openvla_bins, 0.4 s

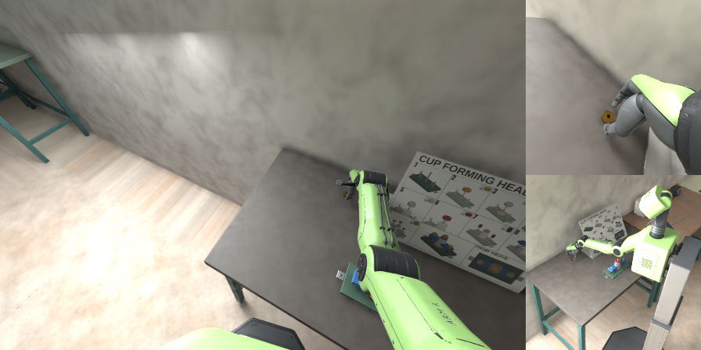R 329 63 870, 0 62 78, 30 -75 60, 24, tips 15 20 125, 15 74 125, 6 43 74, -10 40 66. Base. Camera 752, 0 -62 -78

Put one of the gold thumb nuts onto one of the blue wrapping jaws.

127 134 136 128 128 128 64 128 128 128 128 128 128 128 128 128 128 128 128 128 128 128
